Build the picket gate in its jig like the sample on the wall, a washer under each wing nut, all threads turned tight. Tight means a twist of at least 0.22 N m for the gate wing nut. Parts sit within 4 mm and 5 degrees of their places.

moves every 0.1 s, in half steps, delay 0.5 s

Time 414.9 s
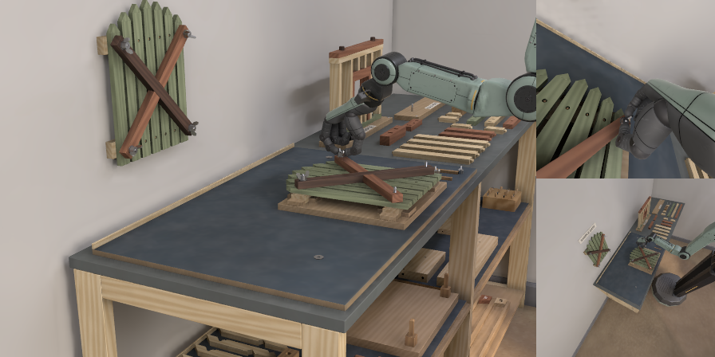C517 R543628704499600500432500573006t522538629i524574631m508552590r486549580e638578637

hold
Rt503503499
R502500500498502500500
R502500500498526500500
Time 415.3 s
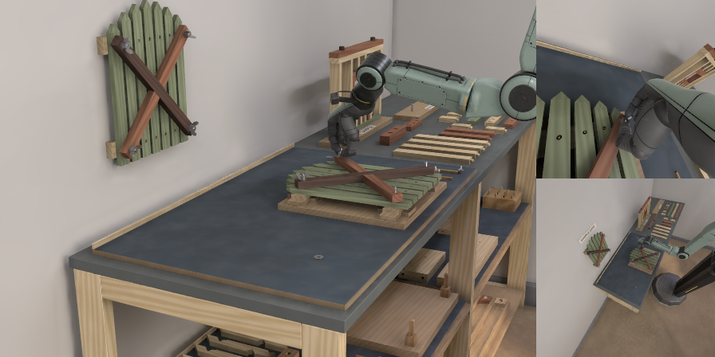C517 R543628704500600500470500595006t522538629i524574631m508552590r486549580e633577637

R502500500500556498500t504504499
R501500498500570498500
R500500498500574500500
R500500498500574500500
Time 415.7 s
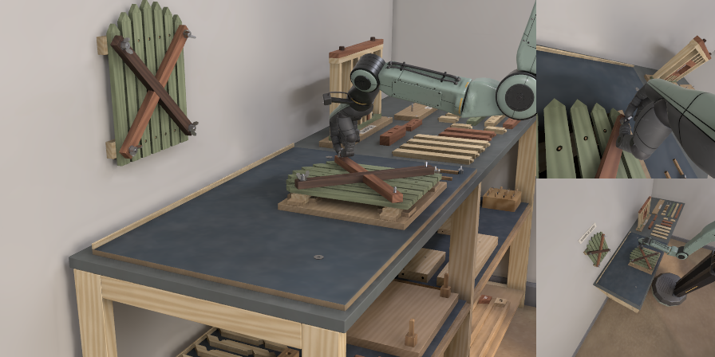C517 R543628704500600501477499597006t521538629i524574631m508552590r486549580e632577637

R501498498500572498500t503502499i499499500
R501498498500550498500t502503499i500497499m500500499r500500499
Rt502505498i501495498m500500496r500500496
R502498500498504500500t503507497i501494497
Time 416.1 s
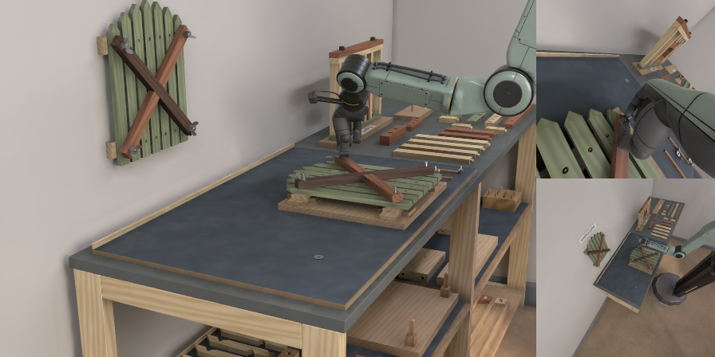C517 R543628704500600500511500599006t522538629i524575630m508552590r486549580e624575639

Rm500500496r500500496
R502498500500500500500t503506498i500495498m500500496r500500497
R502496500500474500500r500500497
R502492500498440500500m500500496r500501497
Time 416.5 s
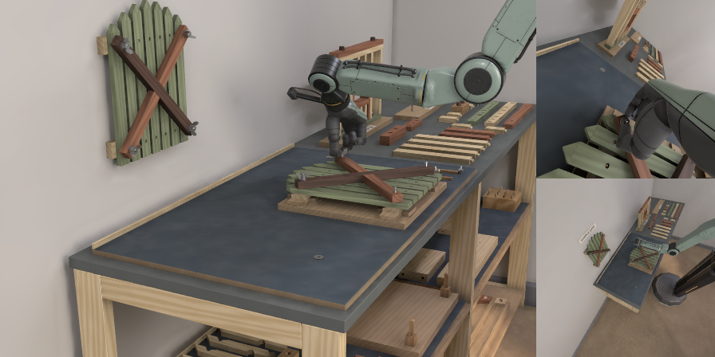C517 R543628703500600501556499583006t520538629i524575630m508552590r486549580e610569643

R502488501500424500500m500500496r500501497
R503486503500422502500t501503498i500498499r500501497
R500488502500424502500t500501500m500500497r500501497
R497492503500426502500t500496502i499504502m500500509r500498508
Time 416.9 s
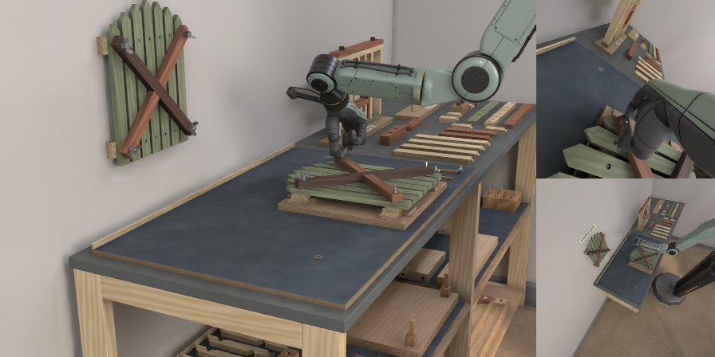C517 R543628703500600500557500582006t519538629i524574630m508552586r486549575e610569644

R497492503500432502500m500499509r500498508
R499492502500436502500r500498508
R499492502500438502500m500500503r500501503
R499492502500440502500m500501502
